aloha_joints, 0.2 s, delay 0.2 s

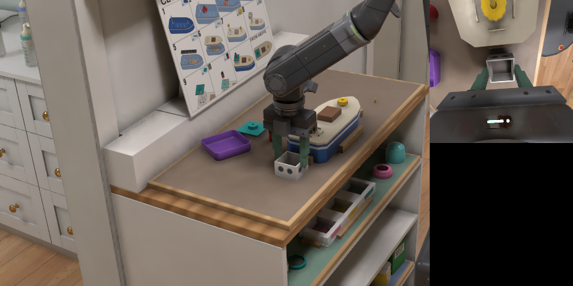R joints -7 28 98 0 54 105, 481 -13 55, 0 0 -100, -99 15 0, 55. Torso joints 366. Base. Camera -49 1303 857, 43 -77 -47, -89 -44 -8
[-0.123, 0.482, 1.719, 0.001, 0.945, 1.839, 0.50, 0.366, 0.000, 0.000, 0.000]

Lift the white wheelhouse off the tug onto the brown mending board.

[-0.122, 0.482, 1.719, 0.000, 0.943, 1.838, 0.63, 0.366, 0.000, 0.000, 0.000]
